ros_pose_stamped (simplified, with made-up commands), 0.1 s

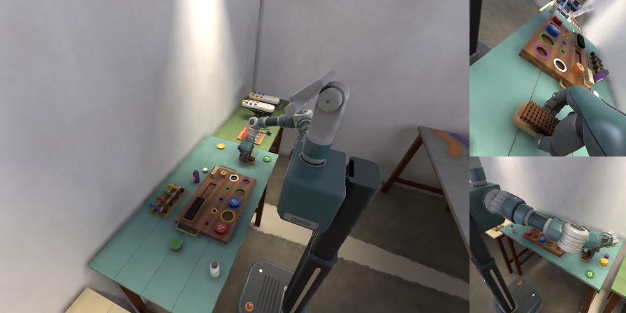R 399 -477 836, 1 0 -100, 12 99 0, 33, tips 15 23 124, 24 71 125, 6 71 125, -9 40 62, -21 40 56. Base. Camera 84 564 1754, 28 -71 -64, -92 -39 3
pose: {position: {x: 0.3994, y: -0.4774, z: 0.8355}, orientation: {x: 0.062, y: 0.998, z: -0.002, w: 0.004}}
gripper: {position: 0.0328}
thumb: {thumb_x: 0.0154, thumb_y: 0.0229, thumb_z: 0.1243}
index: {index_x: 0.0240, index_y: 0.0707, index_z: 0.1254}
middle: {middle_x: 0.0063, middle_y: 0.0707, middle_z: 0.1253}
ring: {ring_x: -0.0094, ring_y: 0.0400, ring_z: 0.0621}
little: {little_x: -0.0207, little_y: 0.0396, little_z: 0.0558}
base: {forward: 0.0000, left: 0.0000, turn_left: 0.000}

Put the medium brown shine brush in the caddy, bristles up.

pose: {position: {x: 0.4023, y: -0.4677, z: 0.8632}, orientation: {x: 0.092, y: 0.996, z: -0.001, w: 0.003}}
gripper: {position: 0.0177}
thumb: {thumb_x: 0.0171, thumb_y: 0.0428, thumb_z: 0.1195}
index: {index_x: 0.0229, index_y: 0.0610, index_z: 0.1233}
middle: {middle_x: 0.0054, middle_y: 0.0601, middle_z: 0.1222}
ring: {ring_x: -0.0094, ring_y: 0.0400, ring_z: 0.0594}
little: {little_x: -0.0201, little_y: 0.0396, little_z: 0.0544}
base: {forward: -0.0002, left: 0.0001, turn_left: 0.000}
